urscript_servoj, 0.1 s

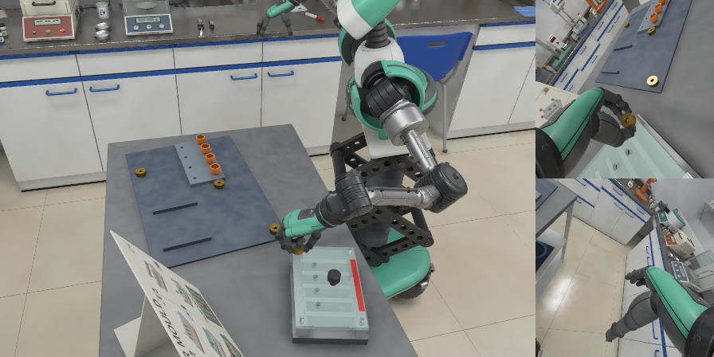R joints 15 79 39 137 86 -99 40, 390 -307 207, 0 0 -100, 100 0 0, 96, tips 15 -12 123, 21 106 124, 4 106 125, -13 107 122, -28 104 102. L joints 145 122 -103 92 96 -87 -45, 324 623 71, 0 0 -100, -95 31 0, 18, tips 20 -32 124, 25 -67 126, 4 -63 125, -10 -41 58, -20 -35 59. Torso joints 162. Base. Camera 397 1369 844, 0 -79 -61, -100 -2 3
servoj([0.2677, 1.3814, 0.6734, 2.3952, 1.5027, -1.7200, 0.7056]) # right
rq_move(0) # right
set_thumb([0.015, -0.012, 0.123]) # right
set_index([0.021, 0.106, 0.124]) # right
set_middle([0.004, 0.106, 0.125]) # right
set_ring([-0.013, 0.107, 0.122]) # right
set_little([-0.028, 0.104, 0.102]) # right
servoj([2.5302, 2.1349, -1.7979, 1.6143, 1.6710, -1.5220, -0.7822]) # left
rq_move(206) # left
set_thumb([0.020, -0.032, 0.124]) # left
set_index([0.025, -0.067, 0.126]) # left
set_middle([0.004, -0.063, 0.125]) # left
set_ring([-0.010, -0.041, 0.058]) # left
set_little([-0.020, -0.035, 0.059]) # left
set_torso([0.162])
set_base([0.000, 0.000, 0.0000])

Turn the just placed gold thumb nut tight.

servoj([0.2661, 1.3697, 0.6779, 2.3961, 1.4985, -1.7272, 0.6993]) # right
servoj([2.5394, 2.0799, -1.8204, 1.5253, 1.7617, -1.6046, -0.9684]) # left
rq_move(247) # left
set_thumb([0.015, -0.046, 0.119]) # left
set_index([0.023, -0.056, 0.123]) # left
set_middle([0.006, -0.057, 0.122]) # left
set_base([0.000, 0.000, 0.0002])
